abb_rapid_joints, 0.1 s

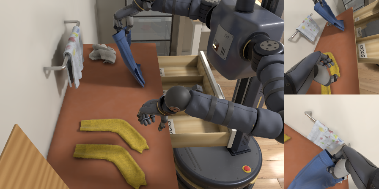R joints 90 39 -61 118 55 -113 76, 523 -166 1003, 13 -3 -99, 96 -26 14, 0, tips 15 31 124, 21 46 124, 5 46 125, -13 47 121, -28 48 110. L joints 78 67 -70 99 111 -71 -41, 507 277 870, 0 0 -100, -34 94 0, 31, tips 15 -24 124, 21 -69 125, 4 -70 125, -13 -70 122, -28 -72 109. Torso joints 536. Base. Camera 743 906 1550, -22 -74 -63, -96 28 0
T_ROB_R: MoveAbsJ [89.8,39.0,-60.9,118.1,55.2,-112.7,76.4], vmax, fine, tool0;
T_ROB_R: g_MoveTo 0.0;
T_ROB_R: Set_thumb [15.1,31.1,123.8];
T_ROB_R: Set_index [21.2,45.7,124.1];
T_ROB_R: Set_middle [4.9,45.9,124.6];
T_ROB_R: Set_ring [-12.9,47.4,121.2];
T_ROB_R: Set_little [-28.0,48.5,109.6];
T_ROB_L: MoveAbsJ [78.0,67.2,-69.7,99.4,110.6,-70.9,-40.9], vmax, fine, tool0;
T_ROB_L: g_MoveTo 30.7;
T_ROB_L: Set_thumb [14.7,-23.9,124.1];
T_ROB_L: Set_index [21.1,-69.3,125.2];
T_ROB_L: Set_middle [3.9,-69.9,125.2];
T_ROB_L: Set_ring [-12.7,-69.9,121.7];
T_ROB_L: Set_little [-27.6,-71.7,109.3];
Set_torso [535.6];
Set_base [0.0,0.0,0.0];

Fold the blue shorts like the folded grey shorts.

T_ROB_R: MoveAbsJ [98.0,37.2,-65.2,115.7,61.1,-112.5,79.3], vmax, fine, tool0;
T_ROB_R: Set_thumb [19.8,71.3,103.7];
T_ROB_R: Set_index [17.4,24.8,112.1];
T_ROB_R: Set_middle [4.9,36.5,118.4];
T_ROB_R: Set_ring [-12.9,47.3,121.1];
T_ROB_R: Set_little [-27.7,49.3,109.5];
T_ROB_L: MoveAbsJ [78.1,67.2,-69.6,99.5,110.7,-71.0,-40.8], vmax, fine, tool0;
T_ROB_L: g_MoveTo 31.1;
T_ROB_L: Set_thumb [14.7,-23.3,123.9];
T_ROB_L: Set_index [21.1,-69.6,125.4];
T_ROB_L: Set_middle [3.8,-69.6,125.3];
T_ROB_L: Set_ring [-12.8,-70.1,121.7];
T_ROB_L: Set_little [-27.3,-71.8,109.4];
Set_torso [534.7];
